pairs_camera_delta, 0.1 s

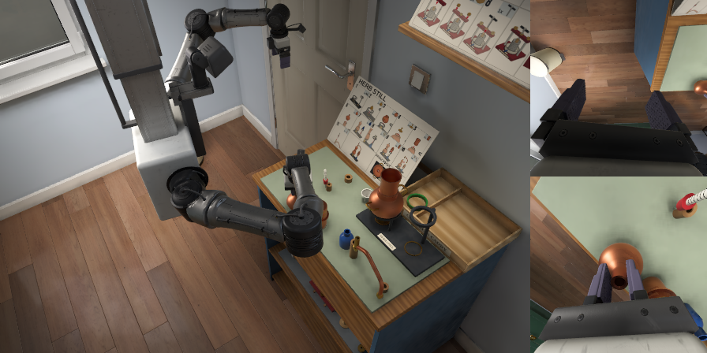R 118 47 1537, 7 47 88, 100 -7 -4, 25. L 62 -472 1703, 8 68 73, 30 68 -67, 94. Base. Camera 2115, -8 -68 -73

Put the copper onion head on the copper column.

R: position x=+0 y=-13 z=-14 rotation rx=+0.5 ry=+0.5 rz=+0.1 grip=-25 | base forward=+0 left=+0 turn_left=+0.0
